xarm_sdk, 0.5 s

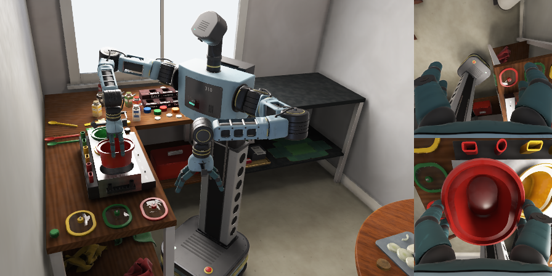R 417 -224 206, 0 0 -100, -52 -85 0, 112, tips 19 -71 128, 19 71 128, -19 72 127, -19 -71 128. L 449 251 252, 0 0 -100, 70 -71 0, 112, tips 19 76 126, 19 -75 126, -19 -75 126, -19 75 126. Base. Camera 1258 835 1013, -71 -50 -49, -60 80 6
right.set_servo_cartesian([416.7, -224.3, 206.0, 179.9, -0.3, -31.7])
right.set_gripper_position(850)
right.move_thumb(19.0, -70.8, 127.7)
right.move_index(18.6, 71.5, 127.7)
right.move_middle(-18.6, 71.6, 127.4)
right.move_ring(-18.6, -71.1, 127.5)
left.set_servo_cartesian([448.6, 250.6, 251.9, -179.7, 0.1, 44.8])
left.set_gripper_position(850)
left.move_thumb(18.7, 75.5, 125.5)
left.move_index(18.6, -75.2, 126.3)
left.move_middle(-18.6, -75.3, 126.0)
left.move_ring(-18.6, 75.5, 126.1)
base.move(0.0, 0.0, 0.0)

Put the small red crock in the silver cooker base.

right.set_servo_cartesian([416.4, -223.5, 182.7, 180.1, -0.2, -31.6])
right.set_gripper_position(845)
right.move_thumb(18.7, -55.5, 132.8)
right.move_index(18.6, 47.8, 134.8)
right.move_middle(-18.6, 46.5, 134.4)
right.move_ring(-18.6, -46.7, 134.6)
left.set_servo_cartesian([448.2, 250.7, 252.1, -179.7, 0.1, 44.8])
left.move_index(18.6, -75.0, 125.9)
left.move_middle(-18.6, -74.8, 125.3)
left.move_ring(-18.6, 75.3, 126.2)
